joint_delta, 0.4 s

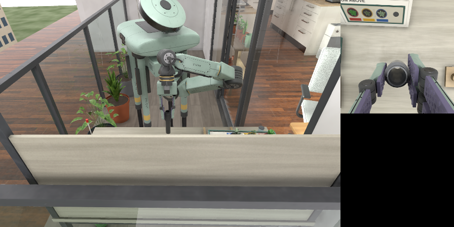R joints -43 109 44 127 62 105 -72, 515 -151 235, 28 -13 -95, -40 -92 1, 28. Torso joints 620. Base. Camera 1230 -437 807, -74 31 -59, 40 92 -3

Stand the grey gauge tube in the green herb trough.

R343517523450519500549472
